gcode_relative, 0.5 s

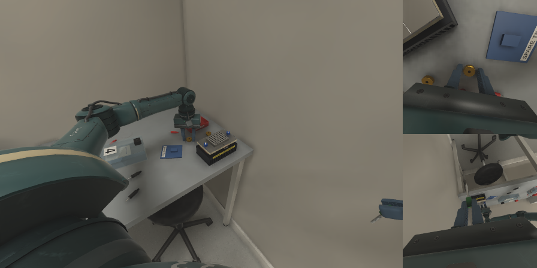R 409 -147 190, 21 67 -71, -95 32 2, 10. L 518 424 17, 1 -1 -100, -55 84 -1, 35. Base. Head 36 37. Camera 100 51 459, 65 47 -60, 58 -81 0

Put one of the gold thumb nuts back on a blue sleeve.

T1 G91 G1 X0.0 Y0.0 Z0.0 A0.0 B0.0 C0.0 S0.4
T2 G91 G1 X0.6 Y-0.4 Z-0.1 A0.0 B0.0 C0.0 S15.6
